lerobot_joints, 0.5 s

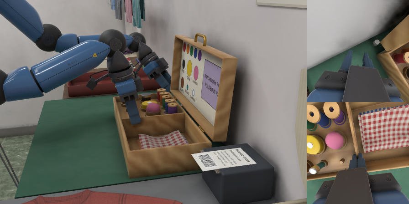R joints -10 15 96 -2 -98 10, 565 -138 827, 22 0 -98, 0 -100 0, 6. L joints 4 34 56 29 -61 -48, 747 166 817, 51 -39 -77, -60 -80 0, 34. Torso joints 642. Base. Camera 453 -1056 1177, 17 94 -31, 98 -19 -3
{"right_j1.pos": -10.2, "right_j2.pos": 15.4, "right_j3.pos": 95.7, "right_j4.pos": -2.4, "right_j5.pos": -98.3, "right_j6.pos": 9.8, "right_grip.pos": 6, "left_j1.pos": 3.7, "left_j2.pos": 34.2, "left_j3.pos": 55.7, "left_j4.pos": 28.7, "left_j5.pos": -60.6, "left_j6.pos": -48.4, "left_grip.pos": 36, "t1.pos": 642.2, "forward.pos": 0.0, "left.pos": 0.0, "turn_left.pos": 0.0}

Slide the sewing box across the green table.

{"right_j1.pos": -11.0, "right_j2.pos": 10.6, "right_j3.pos": 102.3, "right_j4.pos": -2.5, "right_j5.pos": -100.9, "right_j6.pos": 9.3, "right_grip.pos": 0, "left_j1.pos": 3.7, "left_j2.pos": 33.9, "left_j3.pos": 56.3, "left_j4.pos": 28.6, "left_j5.pos": -60.9, "left_j6.pos": -48.3, "left_grip.pos": 36, "t1.pos": 642.3, "forward.pos": 0.2, "left.pos": 0.0, "turn_left.pos": 0.0}
